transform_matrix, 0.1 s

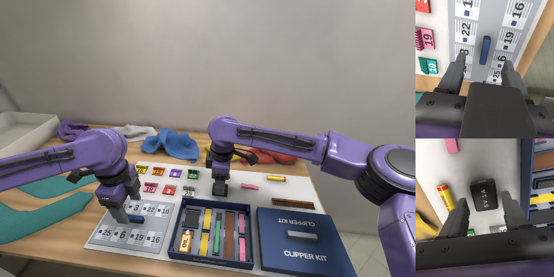R 529 -72 50, 0 0 -100, -98 19 0, 53. L 438 188 80, 0 0 -100, -98 19 0, 60. Base. Camera 137 -6 522, 80 -5 -59, -6 -100 0
right matrix: -0.190 -0.982 0.001 0.529 -0.982 0.190 -0.001 -0.072 0.001 -0.001 -1.000 0.050; gripper: 0.053
left matrix: -0.194 -0.981 0.004 0.438 -0.981 0.194 -0.001 0.188 0.001 -0.004 -1.000 0.080; gripper: 0.060
base: 0.000 0.000 0.000

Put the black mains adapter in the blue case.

right matrix: -0.190 -0.982 0.002 0.528 -0.982 0.190 -0.001 -0.072 0.000 -0.002 -1.000 0.035
